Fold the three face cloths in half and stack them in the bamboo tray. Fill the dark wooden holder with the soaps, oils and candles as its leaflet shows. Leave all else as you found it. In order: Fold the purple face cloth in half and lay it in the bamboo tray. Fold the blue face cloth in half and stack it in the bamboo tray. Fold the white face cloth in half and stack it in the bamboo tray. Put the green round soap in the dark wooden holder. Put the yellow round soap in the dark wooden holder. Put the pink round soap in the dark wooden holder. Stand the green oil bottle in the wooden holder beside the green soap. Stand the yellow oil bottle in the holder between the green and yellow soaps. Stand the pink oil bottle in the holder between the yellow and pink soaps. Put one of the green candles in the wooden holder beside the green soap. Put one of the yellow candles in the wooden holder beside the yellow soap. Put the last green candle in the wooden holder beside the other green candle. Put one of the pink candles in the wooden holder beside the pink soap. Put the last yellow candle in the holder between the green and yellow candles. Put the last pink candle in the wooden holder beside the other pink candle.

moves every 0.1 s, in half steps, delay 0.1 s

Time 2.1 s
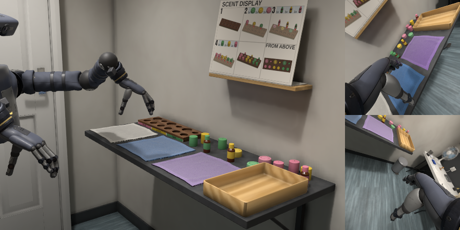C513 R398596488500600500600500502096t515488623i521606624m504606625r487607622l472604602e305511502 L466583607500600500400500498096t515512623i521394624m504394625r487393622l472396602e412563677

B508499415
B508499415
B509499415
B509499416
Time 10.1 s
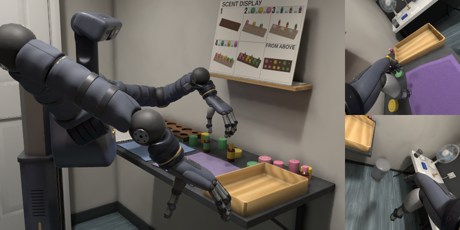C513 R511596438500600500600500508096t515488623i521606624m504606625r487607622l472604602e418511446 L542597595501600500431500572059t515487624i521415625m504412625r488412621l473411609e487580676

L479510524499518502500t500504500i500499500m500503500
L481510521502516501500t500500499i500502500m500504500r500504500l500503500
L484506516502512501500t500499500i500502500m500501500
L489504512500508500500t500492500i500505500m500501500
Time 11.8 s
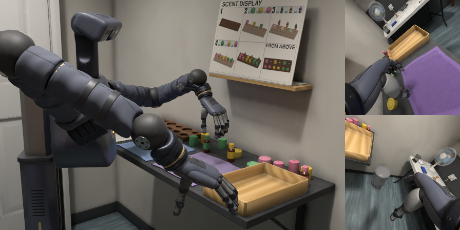C513 R516595442510599509599490507096t515488623i521606624m504606625r487607622l472604602e418514443 L538599601500600500442500581057t515489624i521417625m504417625r488417622l473414609e481581680

R535490526520504482500e502528479
R538488526521506480500e503530478
R541486525523506480500e505534475
R542486524523508480500e508538474
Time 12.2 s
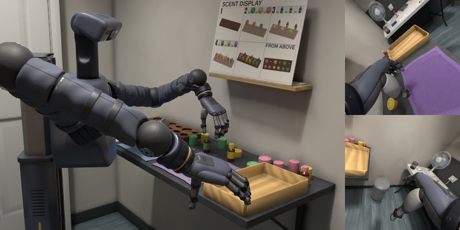C513 R525593448524594524597475501096t515488623i521606624m504606625r487607622l472604602e419519439 L537599601500600500442500581057t515489624i521417625m504417625r488417622l473414609e481582680

R543486522525510481500e508542474
R544486520525512481500e511544473
R545488519526514484500e514546473
R544490520528516487500e518548474
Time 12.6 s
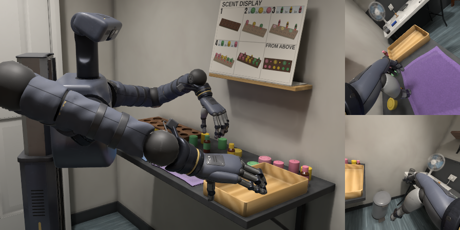C513 R537589454541582539591462486096t515488623i521606624m504606625r487607622l472604602e422530432 L537599601500600500442500581057t515489624i521417625m504417625r488417622l473414609e481582680

R543494519528518490500e520550475
R540502520528516495500e521550476
R538508523527514499500e527552477
R536512529527514506500e531552480
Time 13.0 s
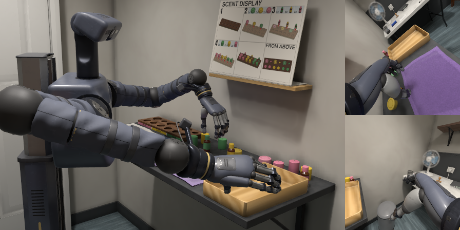C513 R545588458549572549587462469096t515488623i521606624m504606625r487607622l472604602e425538427 L537599601500600500442500581057t515489624i521417625m504417625r488417622l473414609e481581680

R530520537527512511500e536552483
R525526548526506515500e539552485
R522528561525500520500e547554488
R517530574522494525500e550552490
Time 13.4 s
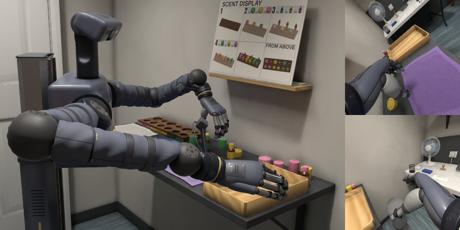C513 R552593469545565561588480456096t515488623i521606624m504606625r487607622l472604602e435553423 L537599601500600500442500581057t515489624i521417625m504417625r488417622l473414609e481581680

R509532593518484527500e559552494
R501528619513470528500e575558500
R493518643506456523500e591560508
R484508651495442514500e601560518
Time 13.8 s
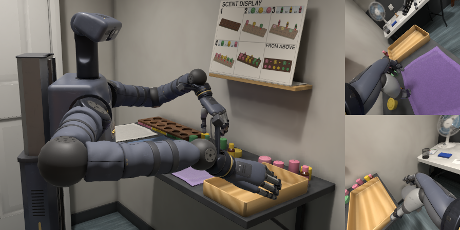C513 R552599495517565574597502475096t515488623i521606624m504606625r487607622l472604602e452565422 L537599601500600500442500581057t515489624i521417625m504417625r488417622l473414609e481582680

R478498650487434501500e606550529
R472488641482430490500e607540539
R467482630480428484500e606530547
R461478618479428478500e601520554
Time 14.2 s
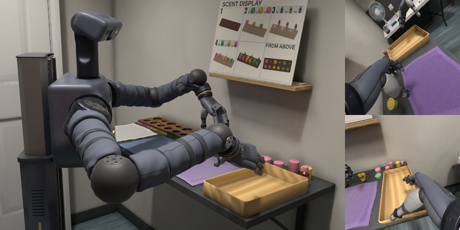C513 R546598526483574565596499527096t515488623i521606624m504606625r487607622l472604602e475574430 L538599601500600500442500581057t515489624i521417625m504417625r488417622l473414609e481581680

R455474609480428472500e593514558
R449472603483428472500e587510561
R444470593486428471500e582500568
R441470583486428471500e577494572
